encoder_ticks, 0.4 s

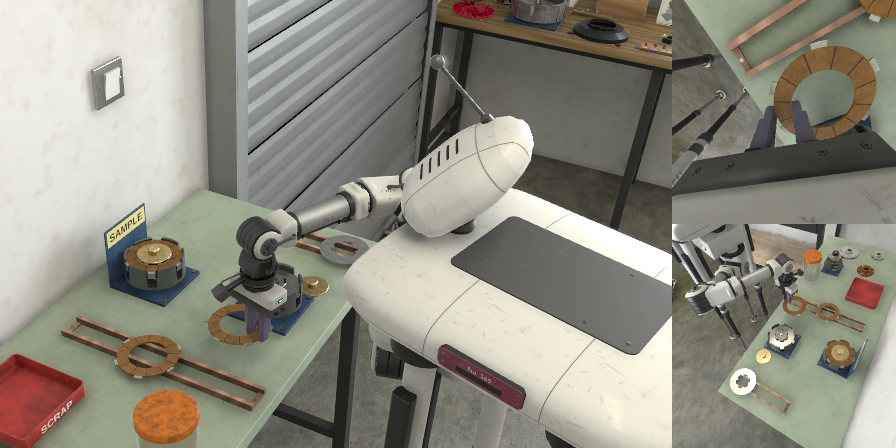R joints 60 108 -72 136 -64 89 -13, 538 72 102, 0 0 -100, 100 4 0, 23. Torso joints 595. Base. Camera -379 978 1202, 53 -65 -55, -75 -66 6
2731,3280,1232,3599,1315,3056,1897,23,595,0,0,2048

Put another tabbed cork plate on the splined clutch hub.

2873,3253,1246,3526,1305,3122,1799,0,595,0,0,2048
